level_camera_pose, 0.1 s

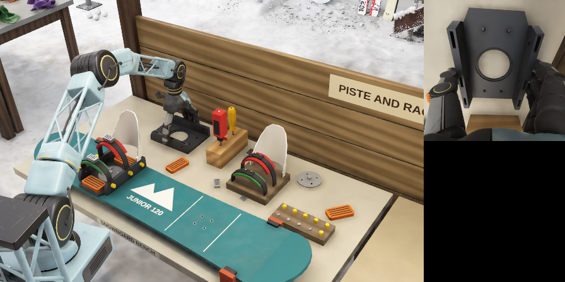R -211 1193 1782, 0 100 0, 59 0 80, 149, tips 0 -89 177, 30 83 179, 0 83 179, -30 83 179. Base. Camera 1239, -4 58 81, 100 6 0
R447798695500600500559500580149t500500500i500500500m500500500r500500500 B500500500

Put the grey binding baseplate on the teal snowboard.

R447798696500600501559499580134t500544508i500476505m500476505r500476505
